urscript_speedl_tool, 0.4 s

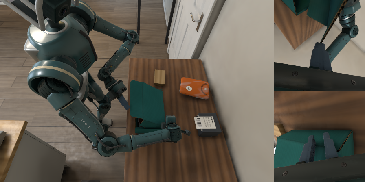R 192 879 365, 5 81 59, -2 59 -81, 20. L -40 740 389, 58 42 -70, 59 -81 0, 0. Base. Camera 959, 1 83 55, 100 -1 0

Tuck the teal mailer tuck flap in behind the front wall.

speedl(in_tool([0.000, 0.000, 0.000, 0.00, 0.00, 0.00]), a=5) # right
rq_move(209) # right
speedl(in_tool([0.009, -0.014, 0.014, -0.04, 0.02, 0.03]), a=5) # left
rq_move(255) # left
set_base([0.000, 0.000, 0.000])
